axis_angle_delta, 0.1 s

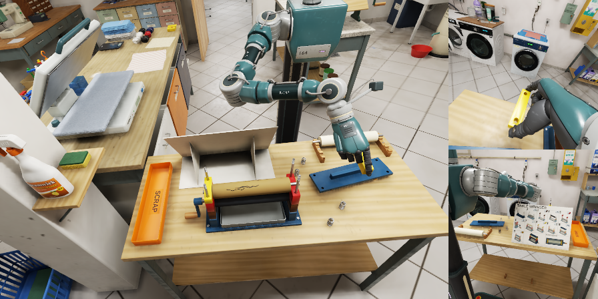R 620 60 1092, 1 42 -91, 100 -2 0, 59, tips 15 -3 125, 15 97 126, 6 45 63, -10 42 56, -22 42 51. Base. Camera 1090 -277 1630, -70 -10 -71, -4 99 -10

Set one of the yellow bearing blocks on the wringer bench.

position: -0.3 4.8 -4.0; rotation: -0.02 -0.17 -0.99 2.5; gripper: 4.4; thumb: 0.1 3.0 0.1; index: 0.1 -3.0 0.1; middle: 0.0 0.0 0.0; ring: 0.0 0.0 0.0; little: 0.1 -0.1 0.1
base: 0.0 0.0 0.0
